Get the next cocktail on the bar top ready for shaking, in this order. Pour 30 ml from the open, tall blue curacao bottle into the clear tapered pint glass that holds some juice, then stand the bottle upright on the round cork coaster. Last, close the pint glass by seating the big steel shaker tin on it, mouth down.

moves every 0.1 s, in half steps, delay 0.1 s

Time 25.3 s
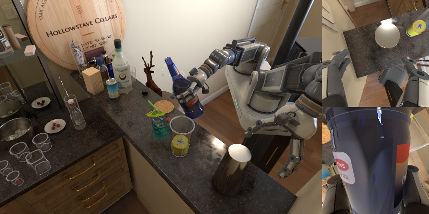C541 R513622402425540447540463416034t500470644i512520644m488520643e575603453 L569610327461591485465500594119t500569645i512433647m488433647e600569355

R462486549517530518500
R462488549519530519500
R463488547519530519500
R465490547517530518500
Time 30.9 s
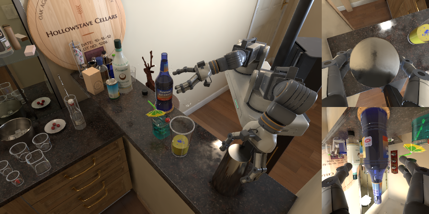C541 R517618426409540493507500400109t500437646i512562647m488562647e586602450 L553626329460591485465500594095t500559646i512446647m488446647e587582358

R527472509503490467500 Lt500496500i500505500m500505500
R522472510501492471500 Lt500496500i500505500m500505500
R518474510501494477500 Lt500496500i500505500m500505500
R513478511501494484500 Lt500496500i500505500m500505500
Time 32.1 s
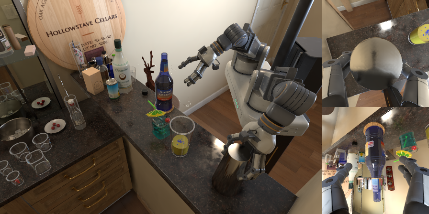C541 R524611428424564488516500401109t500437646i512562647m488562647e583583454 L553627329460591485465500594073t500545646i512457647m488454647e587583357

Li500504500m500504500
Lt500483498i500515499m500514499
Lt500472494i500524496m500524497
Lt500467492i500527495m500526496
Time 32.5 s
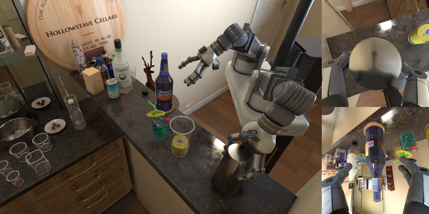C541 R524611428424564488516500401109t500437646i512562647m488562647e583583454 L553627329460591485465500594069t500543646i512458647m488456647e587583358

L499492504t500466491i500528495m500527496
L496472505
L492448510500502500500i500528494
L481428519497504501500
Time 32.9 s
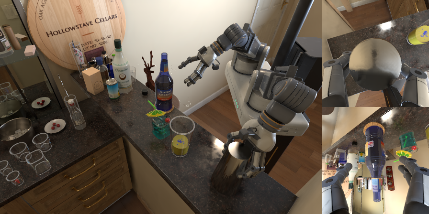C541 R524611428424564488516500401109t500437646i512562647m488562647e583583454 L552623329461591486465500594067t500542645i512459647m488457646e587581358

L467416529497506501500
L458410536497506501500
L456408538496506501500
L456406538496508501500
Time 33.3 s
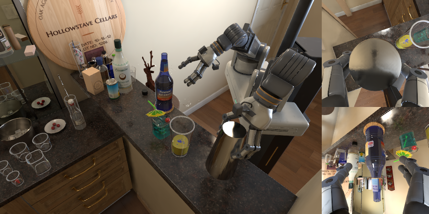C541 R524611428424564488516500401109t500437646i512562647m488562647e583583454 L545606335460590485469502595067t500542645i512459647m488457647e581568360

L456406538497508501500
L452412543499508502500
L445422551500508500500
L436444563502510501500
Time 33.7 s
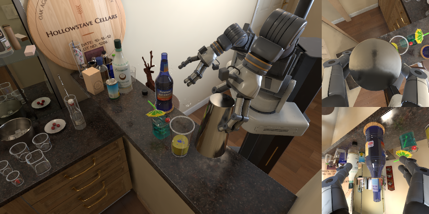C541 R524611428424564488516500401109t500437646i512562647m488562647e583583454 L535588343459590486474504597067t500542645i512459647m488457647e573552365

L434466571504510501500
L436488569504510499500
L445502562503508499500
L459514547503506499500
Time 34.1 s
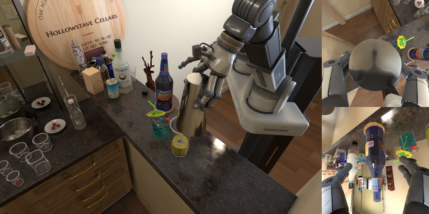C541 R524611428424564488516500401109t500437646i512562647m488562647e583583454 L521583357459591491481502598067t500542645i512459647m488457647e561545373

L474516533502504501500
L488510517502504501500
L497500508502502501500
hold
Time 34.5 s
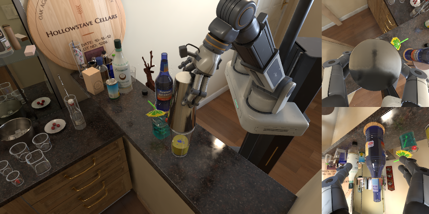C541 R524611428424564488516500401109t500437646i512562647m488562647e583583454 L516586362459591493484500599067t500542645i512459647m488457647e555547378

hold
hold
L502500501500498500500
L504502501502496501500
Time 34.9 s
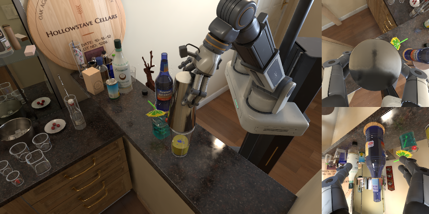C541 R524611428424564488516500401109t500437646i512562647m488562647e583583454 L516586362459591493484500599067t500542645i512459647m488457647e555547378

L504502501503494499500
L504502501503496499500
L501504503
L501508503500498500500
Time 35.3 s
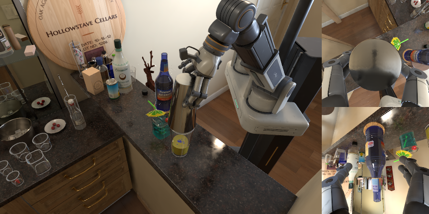C541 R524611428424564488516500401109t500437646i512562647m488562647e583583454 L516587362459591494481498598067t500542645i512459647m488457647e555548378

L501508503
L503508503
L504508501
L502508501
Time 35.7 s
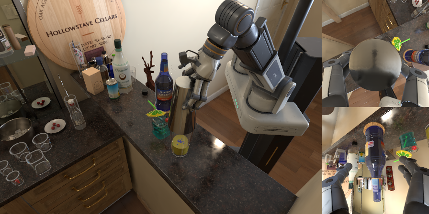C541 R524611428424564488516500401109t500437646i512562647m488562647e583583454 L516590362459591493480498598067t500542645i512459647m488457647e556550378

L501508503
L501508503
L501508503
L502508501
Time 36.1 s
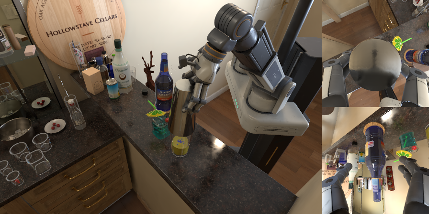C541 R524611428424564488516500401109t500437646i512562647m488562647e583583454 L516592362459591493480498598067t500542645i512459647m488457647e556553378

L503508503
L503506503
L503506503
L501508503
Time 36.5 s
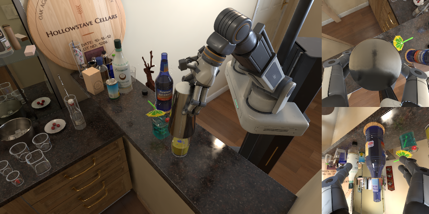C541 R524611428424564488516500401109t500437646i512562647m488562647e583583454 L516595362459591493480498598067t500542645i512459647m488457646e556555378

L501508503
L501508503
L501508503
L501508503
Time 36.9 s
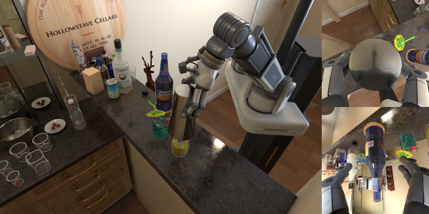C541 R524611428424564488516500401109t500437646i512562647m488562647e583583454 L516597362459591493480499598067t500542645i512459647m488457646e556557378

L501508503
L503508503
L503508503
L501496503
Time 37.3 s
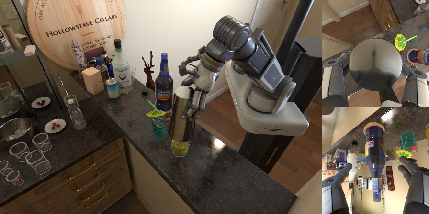C541 R524611428424564488516500401109t500437646i512562647m488562647e583583454 L516599362459591493480499598067t500542645i512459646m488457646e556559379

hold
hold
hold
hold
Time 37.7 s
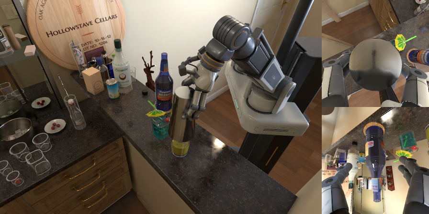C541 R524611428424564488516500401109t500437646i512562647m488562647e583583454 L516599362460591493480499598067t500542645i512459646m488457646e556559379

hold
L501498503
L501502503
L501506503
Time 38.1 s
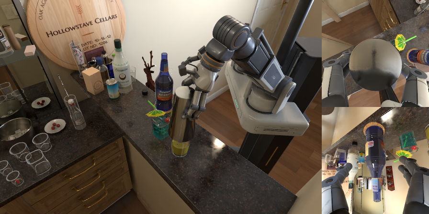C541 R524611428424564488516500401109t500437646i512562647m488562647e583583454 L516599362459591493480499598067t500542645i512459646m488457646e556559379

L501508503502500501500
L501512503
L499516502
L499518502
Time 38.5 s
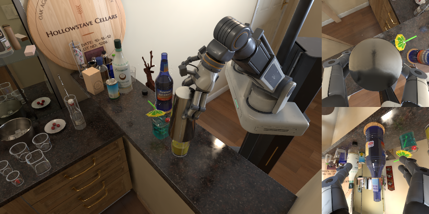C541 R524611428424564487516500401109t500437646i512562647m488562647e583583454 L516599362459591492480499598067t500542645i512459646m488457646e557559379

L500498500500500500500
L500496500503500499500
hold
hold
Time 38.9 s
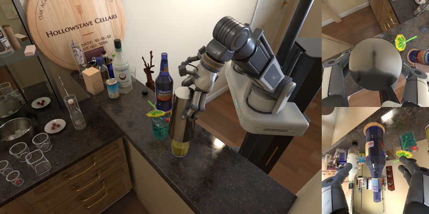C541 R524611428424564488516500401109t500437646i512562647m488562647e583583454 L516599362459591493480499598067t500542645i512459646m488457646e557559379

hold
hold
L501494503
L501490503
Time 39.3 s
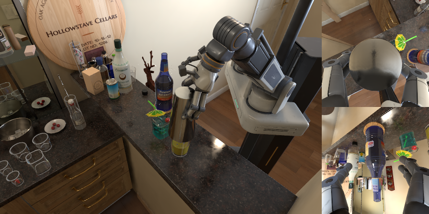C541 R524611428424564488516500401109t500437646i512562647m488562647e583583454 L516599362459591493480499598067t500542645i512459646m488457646e556559379

hold
hold
hold
hold
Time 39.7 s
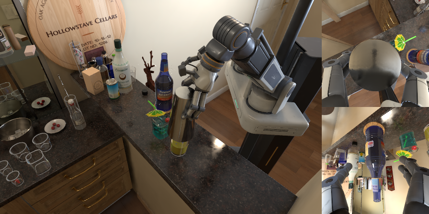C541 R523611428424564488516500401109t500437646i512562647m488562647e583583454 L516599362459591493480498598067t500542645i512459646m488457647e556559378

L503496503
L503500503
L503500503
hold
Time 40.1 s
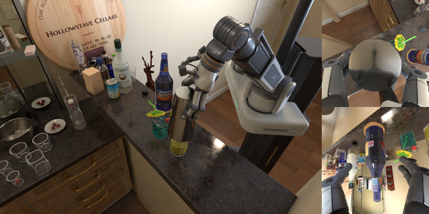C541 R524611428424564488516500401109t500437646i512562647m488562647e583583454 L516599362459591493480498598067t500542645i512459646m488457647e557559378

L502500501
hold
L501496503
hold
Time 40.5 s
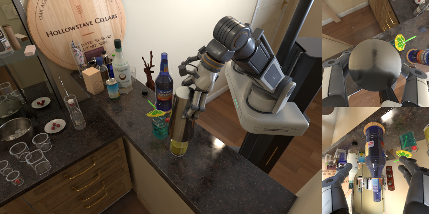C541 R524611428424564488516500401109t500437646i512562647m488562647e583583454 L516599362459591493480498598067t500542645i512459646m488457647e557559378

hold
hold
L502498501t500471493i500523496m500523496
Lt500488498i500510499m500510499
